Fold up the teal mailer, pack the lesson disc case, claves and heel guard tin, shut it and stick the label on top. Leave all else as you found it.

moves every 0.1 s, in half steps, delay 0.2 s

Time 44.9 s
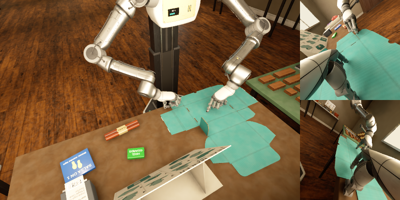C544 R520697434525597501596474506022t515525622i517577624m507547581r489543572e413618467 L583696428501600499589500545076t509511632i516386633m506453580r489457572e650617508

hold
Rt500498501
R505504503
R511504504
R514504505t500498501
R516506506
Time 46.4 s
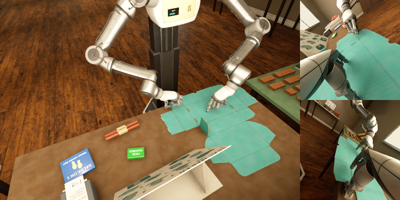C544 R523696435525597501597475507027t515519623i517577624m507547581r489543572e415620467 L583696428501600499589500545076t509511632i516386633m506453580r489457572e650617508

R505494505t502509500
R505488505t502510499
R507482504t502511498
R509478504
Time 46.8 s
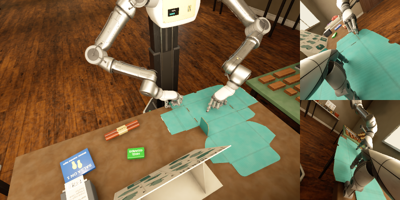C544 R522695435525597501596475507026t514520624i517577624m507547581r489543572e414620467 L583696428500600499589500545076t509511632i516386633m506453580r489457572e650617508

R512474505t502512497
R514472505t502512497
R516472506t503513497
R520474508t503513497
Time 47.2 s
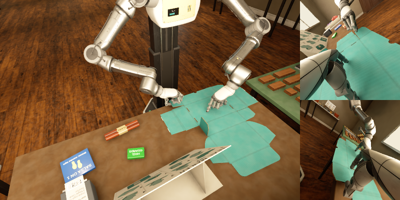C544 R523690436525597502597475507026t515521623i517577624m507547581r489543572e413618467 L583696428500600499589500545076t509512632i516386634m506453580r489457572e650617508

R525474509
R524476513500500492500t503513497
R520476514502500481500
R516482515504500472500t501508499
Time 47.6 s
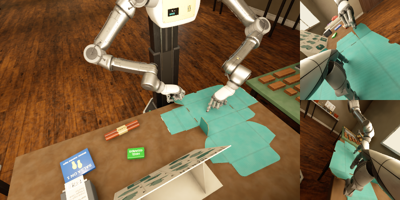C544 R526684437527596501596473507020t516527621i517577624m507547581r489543572e413618467 L583696428500600499589500545076t509512632i516386634m506453580r489457572e650617508

R515486511503500469500t501503501
R512490507503500469500t500499502
R512492505503500470500t499496502
R515492505503502477500t499495502
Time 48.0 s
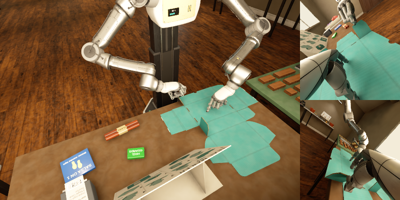C544 R529680439544590503590456507013t517533620i517577624m507547581r489543572e411616467 L583696428500600499589500545076t509511632i517386634m506453580r489457572e650617508

R520496508501500487500t499495502
R523502509t499495501
R522506507
R522510507500500508500t500497500
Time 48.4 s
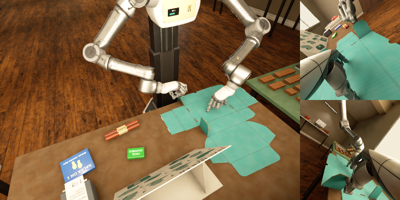C544 R534679441556583504583444506020t516526623i517577624m507547581r489543572e412619469 L583696428500600499589500545076t509511632i517386634m506453580r489457572e650617508

R525510510498500519500t500498500e514490466
R529506512498500527500
R536508514497500531500
R540516513496502536500
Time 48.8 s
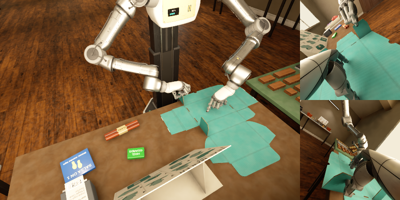C544 R538681443546589504589454507024t515523623i517577624m507547581r489543572e416619465 L583696428500600499589500545076t509511632i517386634m506453580r489457572e650617508

R542518511497502538500
R542518513497502538500 Li499495497
R544522514497502523500t500502500
R545530516
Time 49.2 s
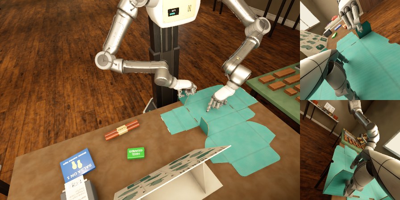C544 R545685446521598502598479507024t515522623i517577624m507547581r489543572e429632468 L583696428500600499589500545076t509511632i516386633m506453580r489457572e650617508

R539538515t501502499
R530542513
R518530508
Rt500501500
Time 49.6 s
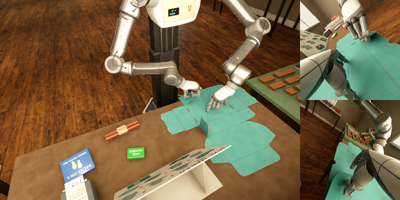C544 R553693449517598501598483507022t515524622i517577624m507547581r489543572e438639471 L583696428501600499589500545076t509511632i516386633m506453580r489457572e650617508

hold
hold
R477472489t499496501i499504500 Lt502490503i500503501
R454444480t498492502i499507501 Lt502487502i500508502
R445430478t497485506i499510505 Lt503484502i500512502
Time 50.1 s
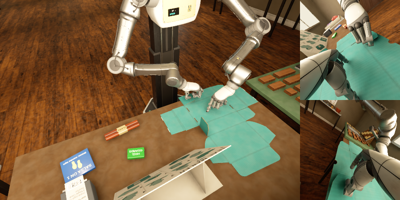C544 R554694449518598501598482507022t515525622i517577624m507547581r489543572e437638471 L583696428500600499589500545076t509511632i516386633m506453580r489457572e650617508

R451430477500498502500t497487508i500511508 L504518507t503482502i500514501
R478438466501492506500t497490509i500511510 L505486513
R508452457500484510500t498493506 L512456524497498507500
R542474451497478515500t498493503i500510503 L530452546496490509500t501492498i500507500
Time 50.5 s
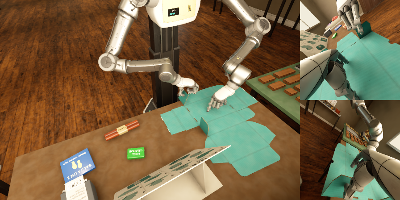C544 R544681445517598500598483507040t513512628i516588629m507547581r489543572e428631466 L583695428500600499589500545072t509509633i516390635m506453580r489457572e650616508

R565496452498476517500t498491501i500510501 L545470576495486512500t502492494i500507497
R573516454497478515500t498490500i500510500 L552488590493484512500t502490492i500510494
R569530453497484513500t498488499i500510499 L555494592494484510500t502490490i500510490
R557544456497490507500 L550498589494484510500t502490493i500510491
